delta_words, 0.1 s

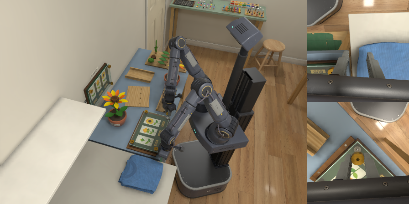R 134 1246 1087, 0 100 0, 54 0 -84, 24. L 101 1227 712, 0 100 0, -41 0 -91, 35. Base. Camera 1335, 2 72 69, 100 -2 0

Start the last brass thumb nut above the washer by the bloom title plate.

R down 6 tipaway 0 close 24 L right 0 B500500500
